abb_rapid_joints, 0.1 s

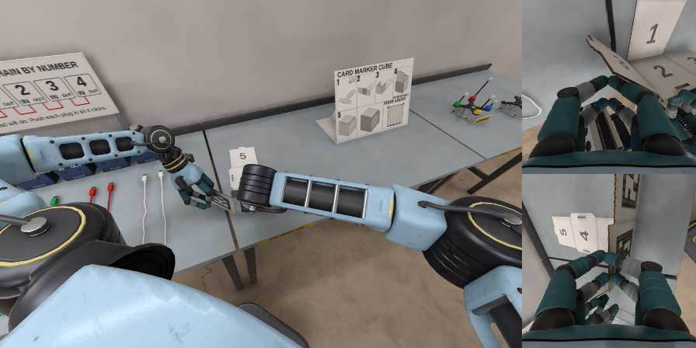R joints 83 -12 -99 89 -125 69 68, 382 224 128, 39 34 -86, -65 -56 -52, 0, tips 19 -11 130, 19 1 124, -19 11 129, -19 -7 130. L joints 75 104 -97 122 -70 64 -44, 310 343 97, 1 -45 -89, 61 -71 36, 0, tips 19 5 132, 19 -8 132, -19 -8 132, -19 6 132. Torso joints 705. Base. Head 30 50. Camera 117 40 601, 56 32 -77, 50 -87 0
T_ROB_R: MoveAbsJ [83.4,-11.9,-98.6,89.1,-125.5,69.2,68.5], vmax, fine, tool0;
T_ROB_R: g_MoveTo 0.0;
T_ROB_R: Set_thumb [18.6,-11.0,130.2];
T_ROB_R: Set_index [18.6,0.7,123.7];
T_ROB_R: Set_middle [-18.6,10.8,129.4];
T_ROB_R: Set_ring [-18.6,-6.7,129.7];
T_ROB_L: MoveAbsJ [75.3,104.2,-96.7,122.4,-70.4,63.6,-44.4], vmax, fine, tool0;
T_ROB_L: g_MoveTo 0.0;
T_ROB_L: Set_thumb [18.5,5.5,131.7];
T_ROB_L: Set_index [18.6,-8.3,131.6];
T_ROB_L: Set_middle [-18.6,-8.1,131.5];
T_ROB_L: Set_ring [-18.6,5.9,131.8];
Set_torso [704.8];
Set_base [0.0,0.0,0.0];
Set_head [30.0,50.0];

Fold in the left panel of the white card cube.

T_ROB_R: MoveAbsJ [83.0,-11.9,-98.9,88.8,-125.5,68.8,68.3], vmax, fine, tool0;
T_ROB_R: g_MoveTo 3.6;
T_ROB_R: Set_thumb [18.6,-8.9,129.2];
T_ROB_R: Set_index [18.6,10.9,129.6];
T_ROB_R: Set_middle [-18.6,11.5,129.7];
T_ROB_R: Set_ring [-18.6,-5.4,129.5];
T_ROB_L: MoveAbsJ [76.4,100.3,-97.8,114.7,-63.6,57.5,-52.6], vmax, fine, tool0;
T_ROB_L: Set_thumb [18.5,-9.5,123.7];
T_ROB_L: Set_index [18.6,13.7,119.6];
T_ROB_L: Set_middle [-18.6,13.9,119.5];
T_ROB_L: Set_ring [-18.6,-17.1,118.8];
Set_base [0.1,-0.1,0.0];
Set_head [29.9,50.0];
